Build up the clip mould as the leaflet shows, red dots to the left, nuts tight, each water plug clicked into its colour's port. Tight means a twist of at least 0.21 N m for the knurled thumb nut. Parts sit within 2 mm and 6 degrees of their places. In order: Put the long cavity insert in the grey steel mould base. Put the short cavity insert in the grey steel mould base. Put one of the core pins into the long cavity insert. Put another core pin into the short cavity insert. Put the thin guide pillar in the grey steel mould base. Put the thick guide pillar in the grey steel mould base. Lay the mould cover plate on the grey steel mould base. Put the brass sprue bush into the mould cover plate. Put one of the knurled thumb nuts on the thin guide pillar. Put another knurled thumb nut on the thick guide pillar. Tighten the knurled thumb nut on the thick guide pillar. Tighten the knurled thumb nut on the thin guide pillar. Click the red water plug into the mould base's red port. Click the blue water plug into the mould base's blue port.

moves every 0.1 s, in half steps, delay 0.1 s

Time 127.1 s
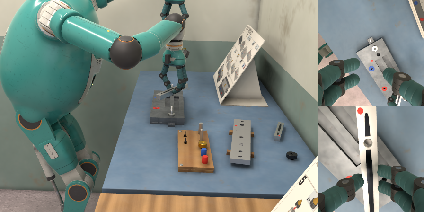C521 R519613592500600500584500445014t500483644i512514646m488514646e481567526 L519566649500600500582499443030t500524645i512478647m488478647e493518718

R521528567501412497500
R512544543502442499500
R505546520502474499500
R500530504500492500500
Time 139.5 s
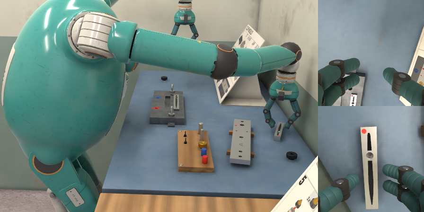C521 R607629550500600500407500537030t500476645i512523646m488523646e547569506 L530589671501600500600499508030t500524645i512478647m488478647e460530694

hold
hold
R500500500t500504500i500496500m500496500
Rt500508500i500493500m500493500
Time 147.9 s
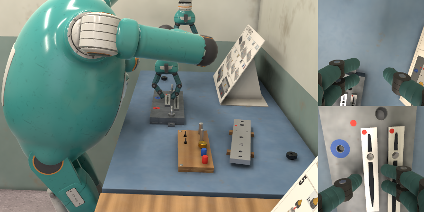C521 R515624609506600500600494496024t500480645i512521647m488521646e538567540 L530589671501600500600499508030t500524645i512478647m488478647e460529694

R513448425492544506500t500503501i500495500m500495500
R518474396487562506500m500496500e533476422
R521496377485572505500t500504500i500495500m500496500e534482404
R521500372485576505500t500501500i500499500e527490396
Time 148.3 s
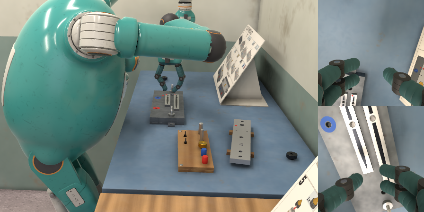C521 R517614594502600494594496466020t500482645i512518647m488518646e544562529 L530589671501600500600499508030t500524645i512478647m488478647e460529694

R520502371482576504500t500506498i500496499m500496499e521476392
R521502372480574501500t500502500i500498500m500497500e512468392
R521502372479574497500t500504499i500497499m500497499e503476392
R520504371477574498500t500509497i500492498m500493498
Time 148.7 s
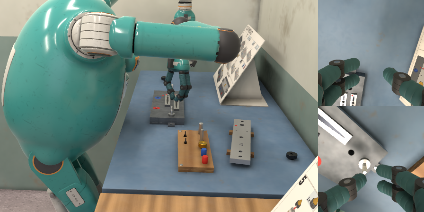C521 R522614567495599484562491422012t500486645i512514646m488515646e548557506 L530589671501600500600499508030t500524645i512478647m488478647e460529694

R521502377478572495500t500501500i500499500m500499500
R518502385479566493500t500496501i500502501m500501501
R514512409481552493500t500494502
R509528445487532495500m500502501
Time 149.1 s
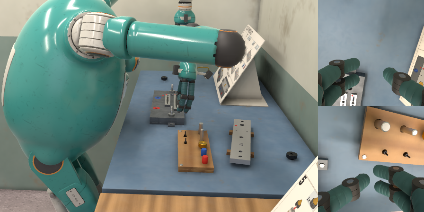C521 R525614540488596474515476404007t500488644i512512646m488512646e546554483 L530589671501600500600499508030t500524645i512478647m488478647e460529694

R504530476493514499500
R501516493
hold
R500500500
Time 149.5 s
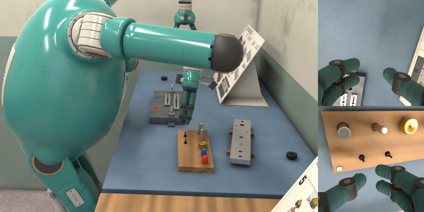C521 R526619533485594470500470405011t500485645i512514646m488514646e544556476 L530589671501600500600499508030t500524645i512478647m488478647e460529694

hold
hold
R500522500
R501542502
R500548500
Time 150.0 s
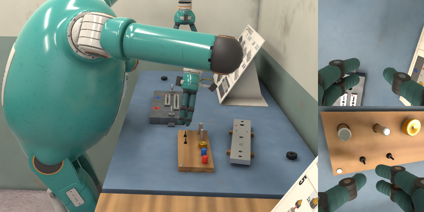C521 R526622532485594470500470405012t500485645i512514646m488514646e544557477 L530589671501600500600499508030t500524645i512478647m488478647e460529694

R501540502
R500524500
hold
hold
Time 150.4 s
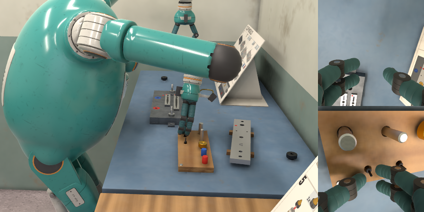C521 R527629533485594470500470405012t500485645i512514646m488514646e544562477 L530589671501600500600499508030t500524645i512478647m488478647e460529694

hold
Rt500504500i500496500m500495500
hold
Rt500504500i500495500m500495500
Rt500504500i500495500m500495500
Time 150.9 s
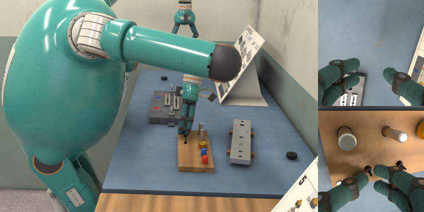C521 R527629533485594470500470405005t500489645i512511646m488510647e543562477 L530589671501600500600499508030t500524645i512478647m488478647e460529694

Rt500504500i500495500m500495500
Rt500504500i500495500m500496500
Rt500501500i500499500m500499500
Rt500502499i500498499m500498499
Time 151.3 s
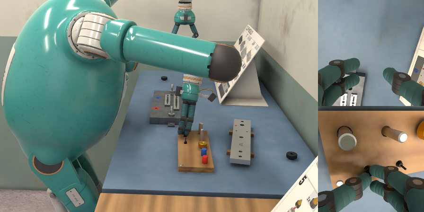C521 R527629533485594470500470405000t500492645i512506647m488505647e543562477 L530589671501600500600499508030t500524645i512478647m488478647e460529694

hold
Rt500503499i500497499m500497499
hold
hold
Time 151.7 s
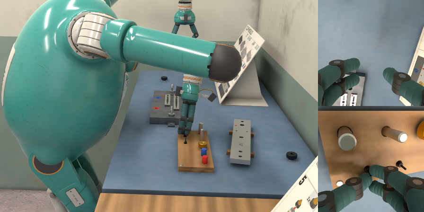C521 R527629533485594470500470405000t500493645i512506647m488504646e543562477 L530589671501600500600499508030t500524645i512478647m488478647e460529694

Ri500497499
hold
hold
R500478500
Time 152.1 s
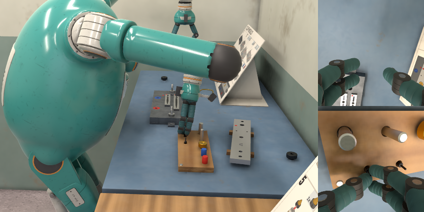C521 R527629533485594470500470405000t500493645i512506647m488503646e543562477 L530589671501600500600499508030t500524645i512478647m488478647e460529694

R500454504499502498500
R501428520501510497500e508454512
R501418539503522496500e512450525
R499438576505540496500e516470552
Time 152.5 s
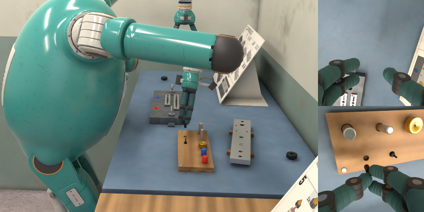C521 R526620534485595471497470405000t500493645i512506647m488503646e544557478 L530589671501600500600499508030t500524645i512478647m488478647e460529694

R497468608505558493500e519494575
R497486623505568493500e516502588
R496498626506568495500e511508588
R496502626506568499500e506510586
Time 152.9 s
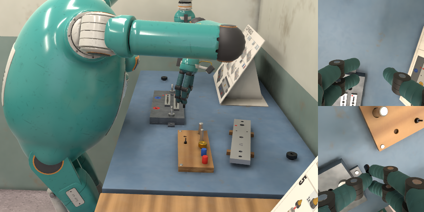C521 R526611558481597483454476415000t500493645i512506647m488503646e548553492 L530589671500600500600499508030t500524645i512478647m488478647e460529694

R496500626506570499500
R499500627505570502500
R499500627504570505500
R497500628503570507500
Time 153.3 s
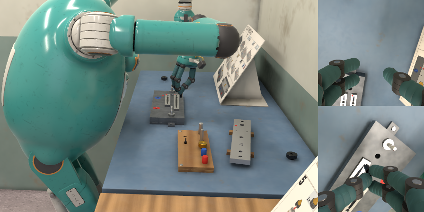C521 R525611586475597497418478447000t500493645i512506647m488503646e548555511 L530589671501600500600499508030t500524645i512478647m488478647e460529694

R498502625502568508500
R498516612501562511500
R499530594501552511500
R499542558501534506500
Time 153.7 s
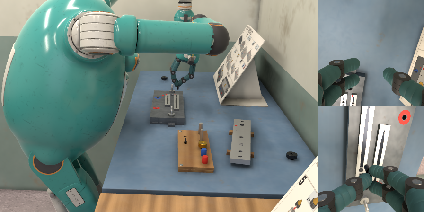C521 R525612609471595509405473486000t500493645i512506647m488503646e544557529 L530589671501600500600499508030t500524645i512478647m488478647e460529694

R501544524
R501530506502504499500
hold
hold
